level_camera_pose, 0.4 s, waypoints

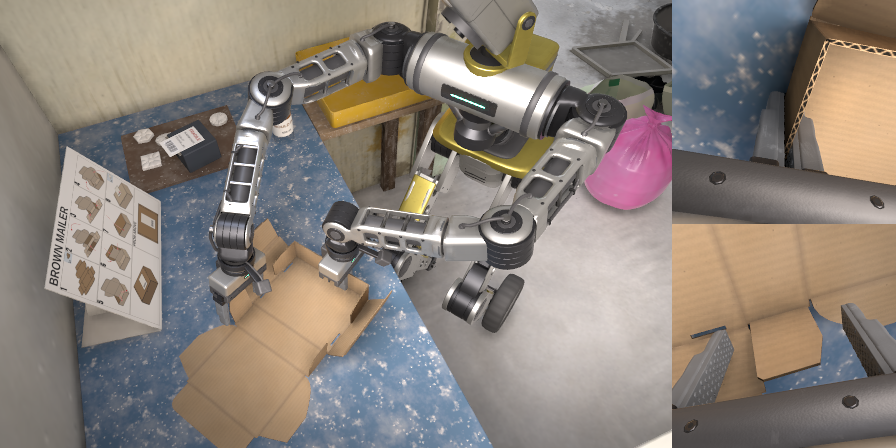R -243 932 516, -11 98 -16, -57 -19 -80, 87. L -32 961 578, -2 100 -2, -56 -3 -83, 3. Base. Camera 975, -4 79 61, 100 5 0
R439733379489598484443481420087 L492740394498600498444497417003 B500500500

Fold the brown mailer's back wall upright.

R438733380488598484442480421046 L493743395500600500445500416000
